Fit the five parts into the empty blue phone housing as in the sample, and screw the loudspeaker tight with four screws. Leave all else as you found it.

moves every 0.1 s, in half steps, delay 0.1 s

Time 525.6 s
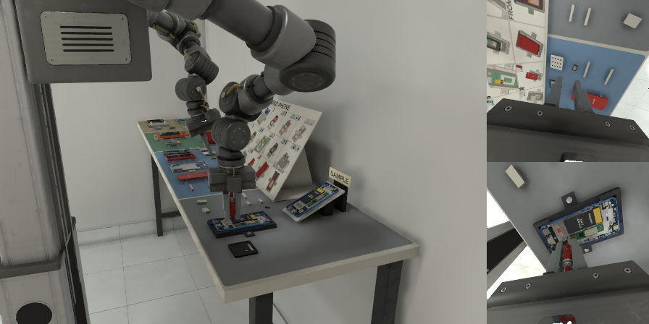C516 R495597457500600500598500519015e531499417 L480574535532594515410535474022e450480584

R501502498500596500500e497522486
R501502498500622500500
R501502498500630500500
R500502500500630500500e496516491
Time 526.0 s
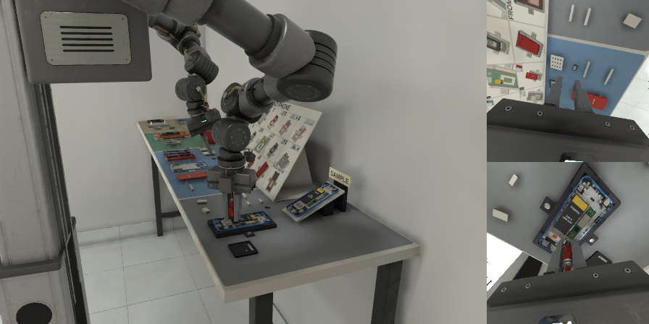C516 R496597457500600500586500448015e531504414 L480574535532594515410535475022e450480584

R500502500500632500500e498508496
R500502500500630500500e501498503
R501502498500632500500e498504499
R501502498500630500500e500500500
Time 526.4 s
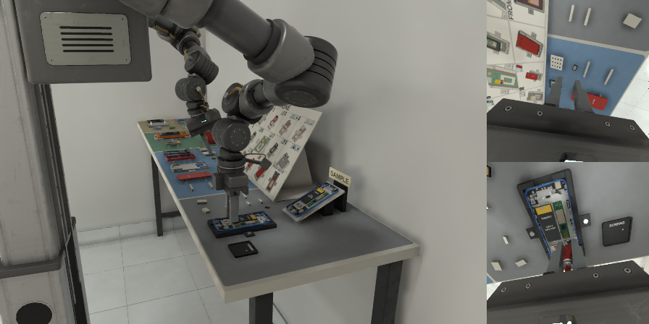C516 R496597457500600500513500401015e531505413 L480574535532594515410535475022e450480584

R501502498500632500500e499500502
R501502498500632500500e498502499
R501502498500632500500e499500502
R501502498500630500500e498504499
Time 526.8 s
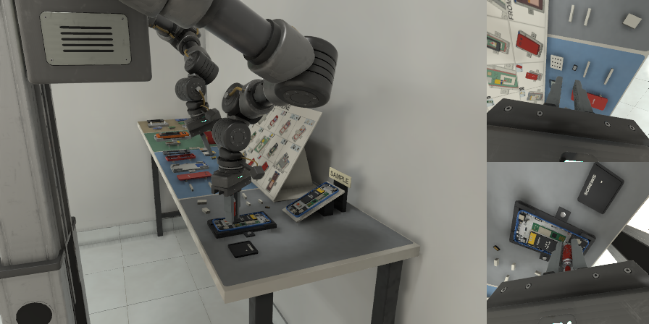C516 R496597457500600500431500427015e530505413 L480574535532594515410535474022e450480584

R500502500500632500500e499500502
R498502499500632500500e499500502
R498502499500632500500e500502500
R500502500500630500500e497512493
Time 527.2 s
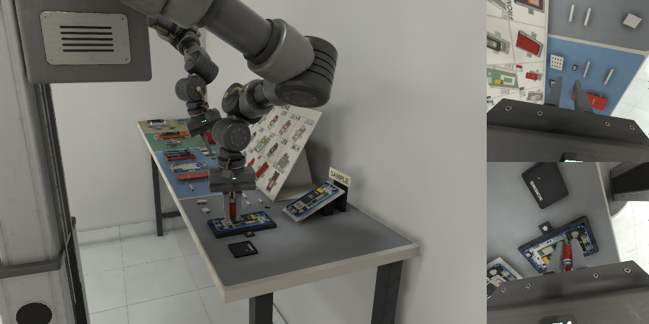C516 R495597457500600500400500508015e530505413 L480574535532594515410535475022e450480584

R500502500500622500500e496514491
R500502500500582500500
R499502497500536500500
hold
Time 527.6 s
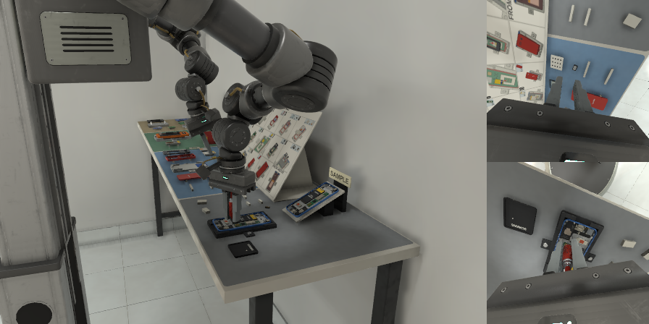C516 R495597457500600500421500562015e530507412 L480574535532594515410535475022e450480584

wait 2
R500498500
R500496500500490500500
R500496500500450500500
R500496500500404500500e508470517
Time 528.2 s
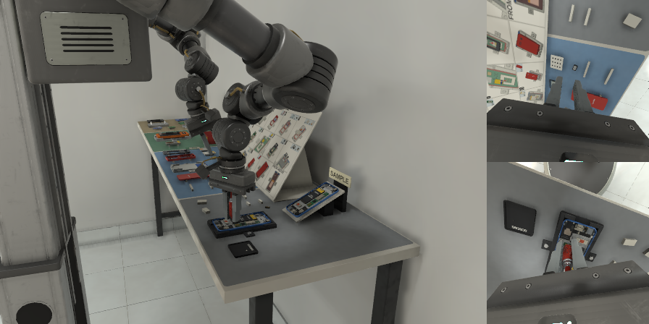C516 R495597457500600500419500558015e530506412 L480574535532594515410535475022e450480584

R500498500500376500500
R500498500500368500500
R500500500500368500500e504462524
R500500500500370500500e502476515
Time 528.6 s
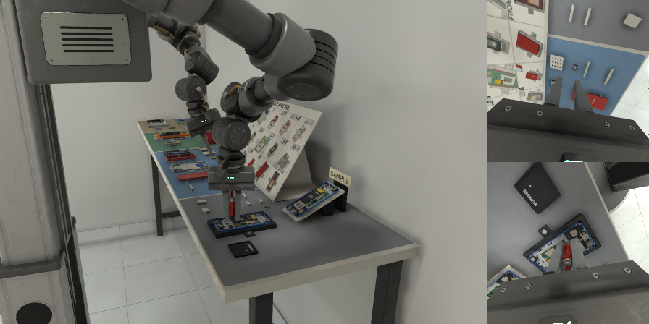C516 R496596457500600500402500480015e531499417 L480574535532594515410535475022e450480584

R501500498500370500500e502486508
R500500500500370500500e500500500
R500498500500370500500e499498502
R500500500500370500500e499500502
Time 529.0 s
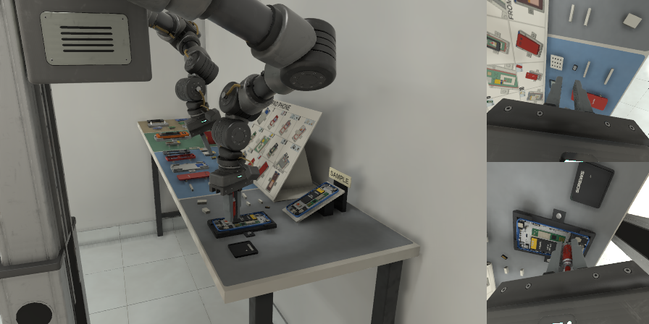C516 R496596457500600500454500411015e532498418 L480574535532594515410535475022e450480584

R500500500500370500500e499500502
R500500500500368500500e500500500
R500498500500368500500e500502500
R500500500500368500500e498506499
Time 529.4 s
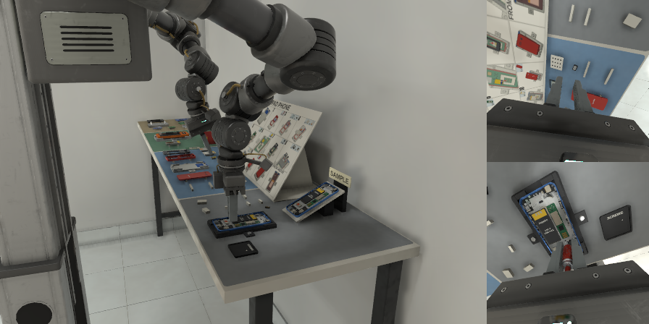C516 R496596457500600500540500408015e532497418 L480574535532594515410535474022e450480584

R500500500500368500500e499500502
R500500500500368500500e500498500
R498498499500368500500e500500500
R498498499500378500500e501502498
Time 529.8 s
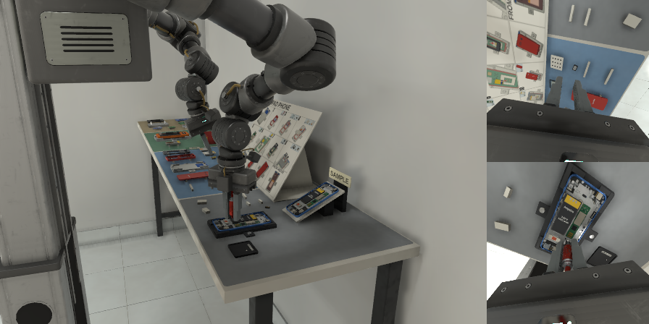C516 R496596457500600500596500473015e532498418 L480574535532594515410535475022e450480584

R498500499500418500500
hold
R500502500
R500504500500510500500
